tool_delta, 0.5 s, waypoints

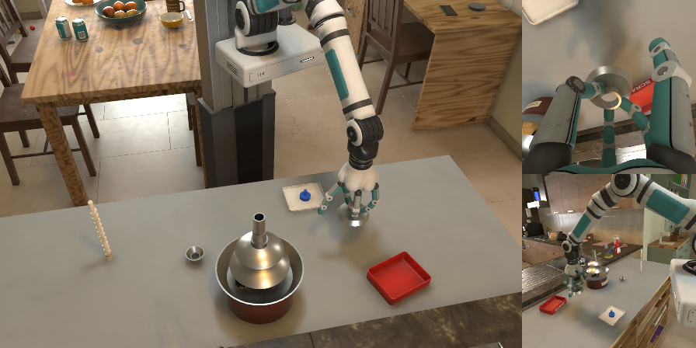R 252 930 900, 2 100 -4, 47 -4 -88, 31, tips 0 -23 146, 89 -29 145, 14 19 146, -14 19 146, -89 -29 145. Base. Camera 1096, 0 67 74, 100 0 0

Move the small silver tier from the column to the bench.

R525494585500500500486t500515492i500500500m492489493r509490494l499499500 B500500500
